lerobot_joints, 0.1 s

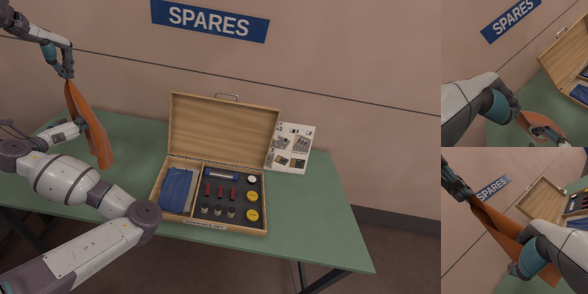R joints 88 6 -79 123 -11 -99 152, 610 279 347, 59 77 -26, 79 -61 0, 25, tips 21 36 153, 30 82 155, 6 81 155. L joints 152 58 -93 115 85 -93 64, 647 254 547, 0 1 -100, -98 -18 0, 0, tips 21 -54 152, 31 -66 156, 7 -52 149. Torso joints 456. Base. Camera 296 -562 928, 67 31 -67, 52 -84 13
{"right_j1.pos": 88.0, "right_j2.pos": 6.4, "right_j3.pos": -79.1, "right_j4.pos": 122.6, "right_j5.pos": -10.8, "right_j6.pos": -98.9, "right_j7.pos": 151.7, "right_grip.pos": 21, "right_thumb_x.pos": 21.5, "right_thumb_y.pos": 35.6, "right_thumb_z.pos": 153.4, "right_index_x.pos": 29.7, "right_index_y.pos": 81.7, "right_index_z.pos": 154.6, "right_middle_x.pos": 5.7, "right_middle_y.pos": 80.9, "right_middle_z.pos": 154.7, "left_j1.pos": 152.0, "left_j2.pos": 58.3, "left_j3.pos": -93.0, "left_j4.pos": 114.6, "left_j5.pos": 85.1, "left_j6.pos": -92.7, "left_j7.pos": 64.5, "left_grip.pos": 0, "left_thumb_x.pos": 21.2, "left_thumb_y.pos": -54.3, "left_thumb_z.pos": 152.0, "left_index_x.pos": 31.3, "left_index_y.pos": -66.5, "left_index_z.pos": 156.1, "left_middle_x.pos": 6.8, "left_middle_y.pos": -51.6, "left_middle_z.pos": 149.2, "t1.pos": 455.8, "forward.pos": 0.0, "left.pos": 0.0, "turn_left.pos": 0.0}

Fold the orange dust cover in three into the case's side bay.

{"right_j1.pos": 88.0, "right_j2.pos": 6.4, "right_j3.pos": -79.1, "right_j4.pos": 122.6, "right_j5.pos": -10.8, "right_j6.pos": -98.9, "right_j7.pos": 151.7, "right_grip.pos": 14, "right_thumb_x.pos": 21.5, "right_thumb_y.pos": 40.6, "right_thumb_z.pos": 153.4, "right_index_x.pos": 29.7, "right_index_y.pos": 76.7, "right_index_z.pos": 154.6, "right_middle_x.pos": 5.7, "right_middle_y.pos": 75.9, "right_middle_z.pos": 154.7, "left_j1.pos": 152.0, "left_j2.pos": 58.3, "left_j3.pos": -93.0, "left_j4.pos": 114.6, "left_j5.pos": 85.1, "left_j6.pos": -92.7, "left_j7.pos": 64.5, "left_grip.pos": 0, "left_thumb_x.pos": 26.8, "left_thumb_y.pos": -88.3, "left_thumb_z.pos": 134.2, "left_index_x.pos": 27.5, "left_index_y.pos": -34.6, "left_index_z.pos": 141.5, "left_middle_x.pos": 6.8, "left_middle_y.pos": -49.0, "left_middle_z.pos": 147.4, "t1.pos": 455.9, "forward.pos": 0.1, "left.pos": -0.1, "turn_left.pos": 0.0}
